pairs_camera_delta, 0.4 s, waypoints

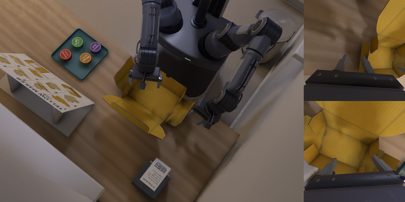R -31 -76 1513, -7 41 91, -99 -12 -2, 110. L 183 75 1486, -44 34 83, -78 -60 -16, 46. Base. Camera 1513, 5 -32 -95

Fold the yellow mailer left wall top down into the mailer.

R: position x=-14 y=-18 z=-10 rotation rx=+2.6 ry=-8.4 rz=-25.5 | L: position x=+0 y=+0 z=+1 rotation rx=+0.0 ry=+0.0 rz=-0.1 | base forward=+0 left=+0 turn_left=+0.0
